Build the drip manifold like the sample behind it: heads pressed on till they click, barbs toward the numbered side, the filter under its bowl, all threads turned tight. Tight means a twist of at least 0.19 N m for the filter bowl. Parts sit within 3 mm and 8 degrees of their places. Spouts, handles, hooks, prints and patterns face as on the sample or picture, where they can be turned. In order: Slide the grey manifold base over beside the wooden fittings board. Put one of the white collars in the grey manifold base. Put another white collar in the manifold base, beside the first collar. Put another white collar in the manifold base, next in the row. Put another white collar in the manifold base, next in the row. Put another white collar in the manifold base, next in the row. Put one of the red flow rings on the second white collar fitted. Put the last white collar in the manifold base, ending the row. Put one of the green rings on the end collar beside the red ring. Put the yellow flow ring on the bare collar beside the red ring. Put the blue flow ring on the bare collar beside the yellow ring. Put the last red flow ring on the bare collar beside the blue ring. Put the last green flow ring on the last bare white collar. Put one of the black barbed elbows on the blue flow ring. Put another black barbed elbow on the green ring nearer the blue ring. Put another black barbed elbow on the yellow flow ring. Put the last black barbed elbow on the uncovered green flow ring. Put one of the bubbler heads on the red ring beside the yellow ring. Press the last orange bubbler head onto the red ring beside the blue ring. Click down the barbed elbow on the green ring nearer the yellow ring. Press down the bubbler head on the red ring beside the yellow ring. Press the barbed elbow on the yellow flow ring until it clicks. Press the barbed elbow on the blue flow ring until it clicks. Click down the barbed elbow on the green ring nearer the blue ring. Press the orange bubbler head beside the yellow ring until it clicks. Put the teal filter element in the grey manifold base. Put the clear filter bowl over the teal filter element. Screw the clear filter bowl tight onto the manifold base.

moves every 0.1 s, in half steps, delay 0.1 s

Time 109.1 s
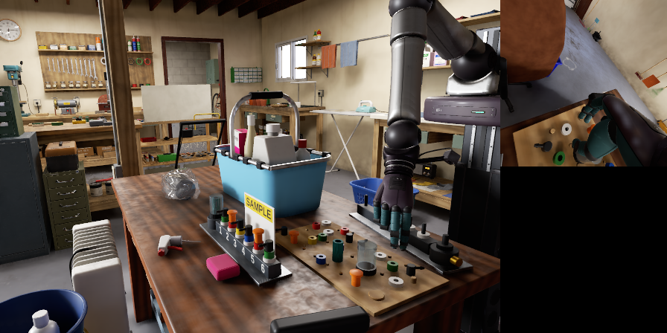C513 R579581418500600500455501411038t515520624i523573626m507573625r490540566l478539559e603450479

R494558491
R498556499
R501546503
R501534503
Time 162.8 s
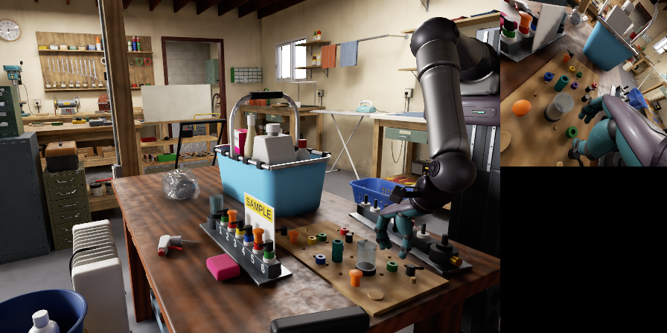C513 R582593429500600501465500594036t515521624i524572625m506572626r490540566l478539559e610474460

R501512503
R501504503
hold
hold
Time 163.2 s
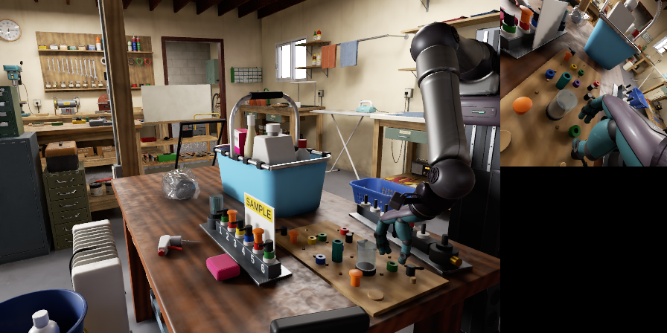C513 R582595429500600500465500594036t515521624i524572625m506572626r490540566l478539559e610477460

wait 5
R502504504t500503500i500499500m500498500
R502510504t501507499i500496500m500496499r500501498l501500499
R502520504t500502500i500499500m501498500r500501500l501500500
R502524501t500506499i500496499m500496499r500500499l501500499e505520489
R502522501t500498500i500499500m500501500r500500501l500500501
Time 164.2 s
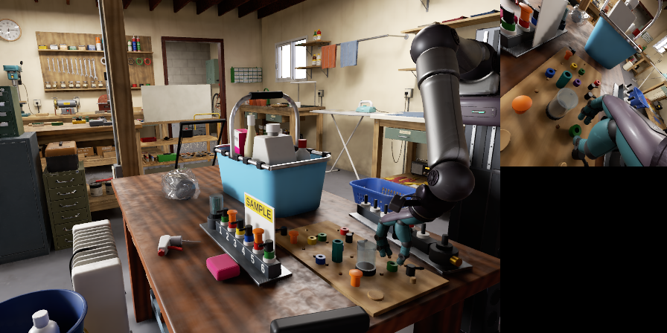C513 R582596430500600500465500594030t515525624i524570625m506569625r490540565l479539559e610478459

R502518501i500501500
Ri500501501r500500501
R501504503i500501500
hold
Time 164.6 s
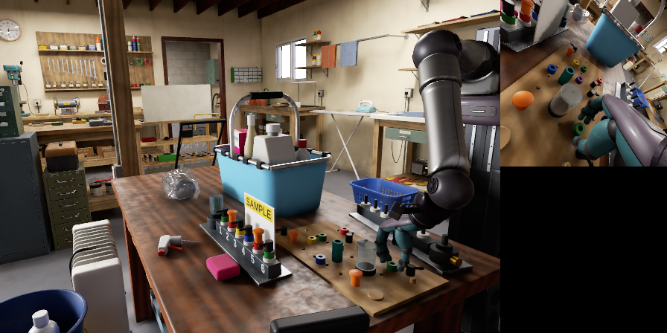C513 R582600430500600500465500594031t515524624i524570625m506570625r490540566l479539560e611481458

R501500503
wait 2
R501500503t500504500i500496500m500495500
hold
Rt500504500i500496500m500495500
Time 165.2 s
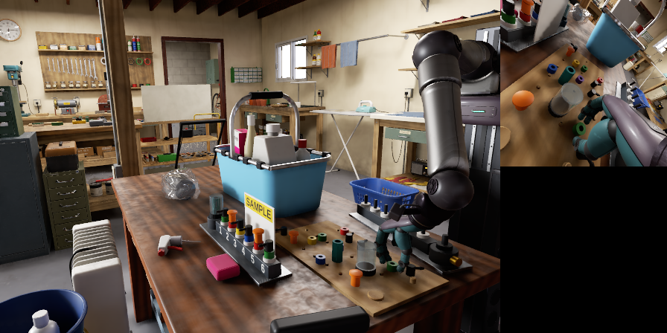C513 R582601430500600500465500594030t515524624i524569625m506569625r490540566l479539560e611481458

Rt500503500i500495500m500495500
R502500501t500503500m500495500
Rt500503500i500495500m500495500
R502496501t500498500i500495500m500501500
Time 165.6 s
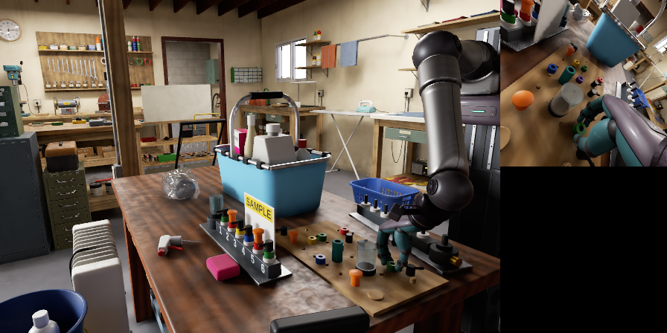C513 R582601430500600500465500594020t515528624i524563625m506562625r490540566l479539560e611481458

R501488503t500502500i500499500m500498499
R502470504t500508498i499499499m500497498r500500498l500500498
R503450507500498500500t501510498i499499499m500496499r500500497l501500497
R513428514500494500500i499497499r500500497
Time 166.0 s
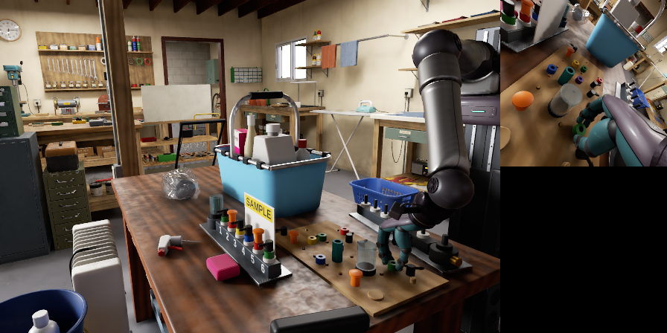C513 R582599430500600500465500594018t515528624i524562626m506561625r490540566l479539559e611480459

R524414521500486500500i500496499m500495499r500500497l501501497
R541406536500478500500m500494498r500500497
R555408547500468500500t500508498i499495499r500500497l500500498
R567420558500462500500t500510498r500500497l500500498
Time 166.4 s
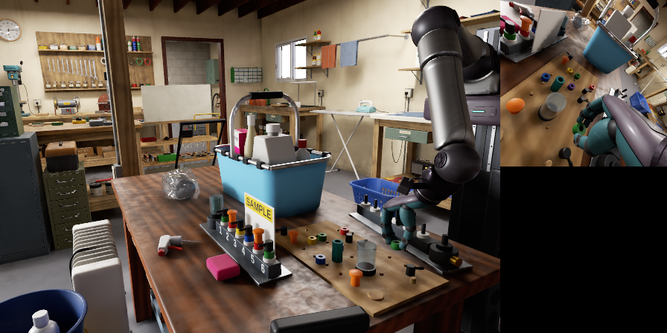C513 R585586433500600500459500591017t516529624i524562625m506561626r490540561l479540555e610465461

R575436564500456500500t500511497i499495498m500494497l500500498e535394519
R579454569500456500500r500501497l500501498e540412513
R579470569501456498500l500501498
R572484564501458498500
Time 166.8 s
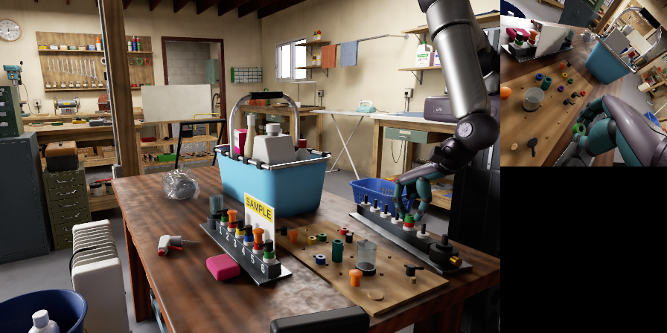C513 R597574442500600500438500578017t516530624i524561625m506561625r490540558l479540553e616446465

R565492557501462498500r499501499l500501499
R555496547500468500500
R543498537500476500500
R528500527500484500500r500502499
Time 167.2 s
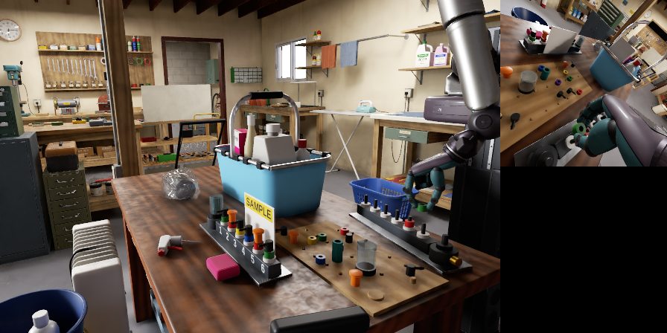C513 R608572452500600500421500562017t516530624i524561625m507561625r490542557l478541551e621438465

R517500517
R508506510500496500500
R505514506
R502520504
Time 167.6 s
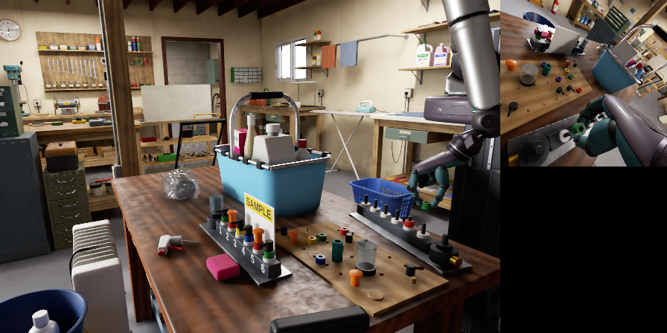C513 R612573455500600500417500556017t516530624i524561625m507561625r490543556l478542551e623437464

R502520501
R501516503
R501510503
hold
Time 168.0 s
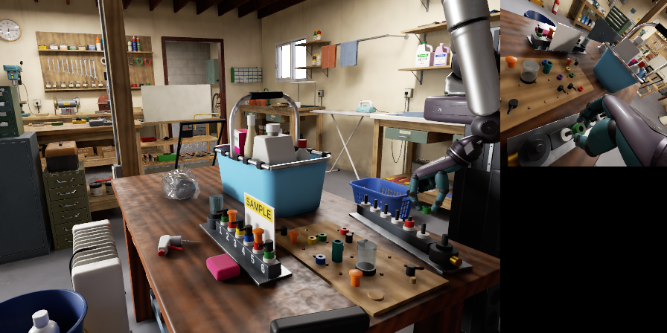C513 R612576456500600500417500556017t516530624i524561625m507561625r490543556l478542551e622441463

hold
hold
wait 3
R501508503503500499500
R499518504504500498500
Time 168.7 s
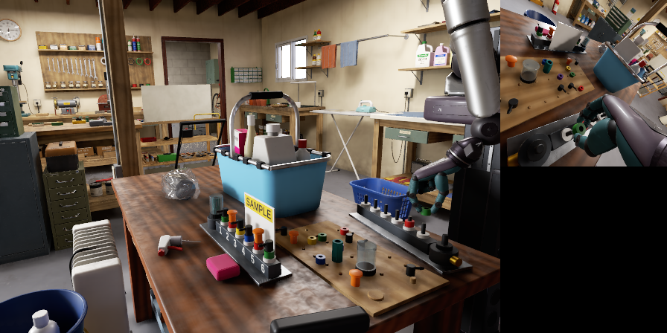C513 R612577456500600500417500556017t516530624i524561625m507561625r490543556l478542551e622441462

R499526504505500496500
R499528504505500496500
R499526504
R501522503503500499500
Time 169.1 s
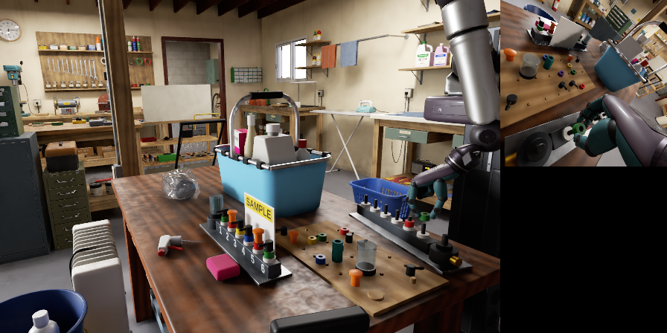C513 R612581456502600503417500556017t516530624i524561625m507561625r490543556l478542551e621445461

R501520503
R501522503
R501528503
R502532501
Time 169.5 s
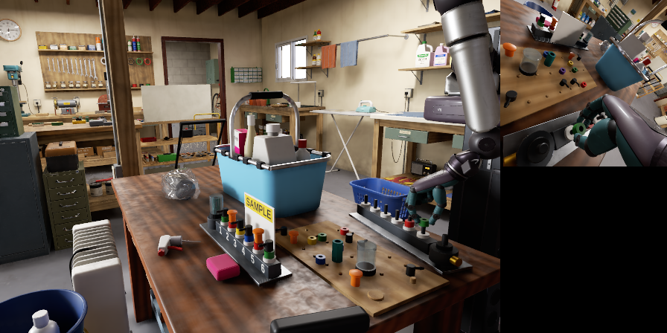C513 R612585456502600504417499556017t516530624i524561625m507561625r490543556l478542551e620449459

R503530502t499511497i499496499
R502522501
R501512503
hold
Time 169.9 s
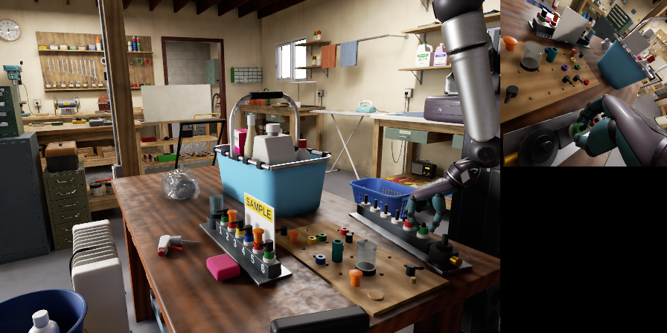C513 R612590456502600504417499556017t515530624i524562625m507561625r490543556l478542551e620454457

hold
hold
Rt500506499i500498500m500497499
R501498503t500501500i500499500m500499500
Rt500498500i500502500m500502500
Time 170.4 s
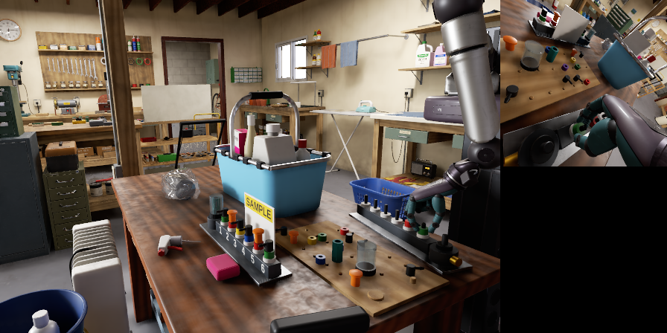C513 R612590456502600504417499556017t515529624i524562625m507561625r490543556l478542551e619454457

Rt500496500i500504500m500504500
R501492503t500494500i500508500m500509500r500499502l500499501
R501484503t500496500i500506500r500500504l500499504
R491468503500502500500t500499500m500504500r500499504l500499503
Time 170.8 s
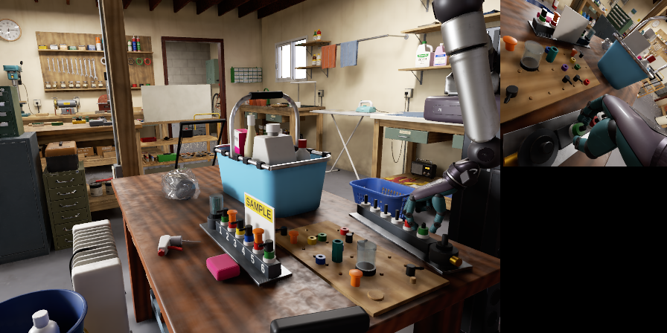C513 R612590456502600504417499556029t515524624i524568625m507568626r490543557l478541552e619454457

R477456506500504500500r500497504l501499505
R452450510497508501500r500497504
R429452514496512502500r500499505l501499504
R404464519496518502500l500500502
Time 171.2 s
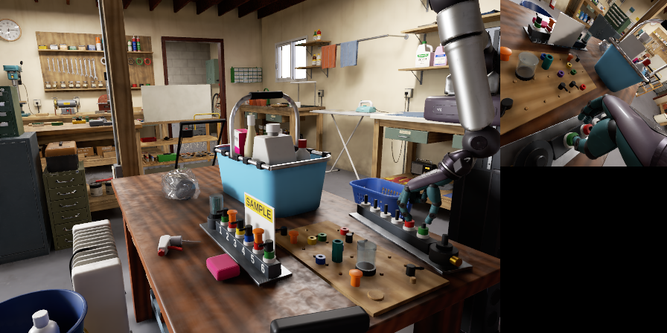C513 R607583457502600504419500558031t515524624i524570625m507570626r490540563l479540557e618448461

R385476523495520504500r500500502
R372488523495522504500r500500501l500500501
R368494526496524502500
R366498524499524502500
